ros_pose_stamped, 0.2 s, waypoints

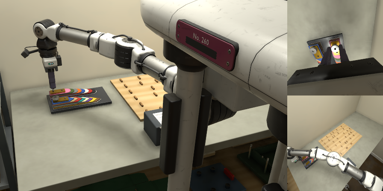R 870 315 77, 0 0 -100, 100 -2 0, 24. Base. Camera -343 438 620, 82 -35 -45, -39 -92 1
pose: {position: {x: 0.8700, y: 0.3146, z: 0.0770}, orientation: {x: 0.716, y: 0.698, z: -0.002, w: 0.001}}
gripper: {position: 0.0244}
base: {forward: 0.0000, left: 0.0000, turn_left: 0.000}

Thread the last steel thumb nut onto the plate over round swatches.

pose: {position: {x: 0.8708, y: 0.3166, z: 0.0770}, orientation: {x: 0.716, y: 0.698, z: -0.002, w: 0.001}}
gripper: {position: 0.0158}
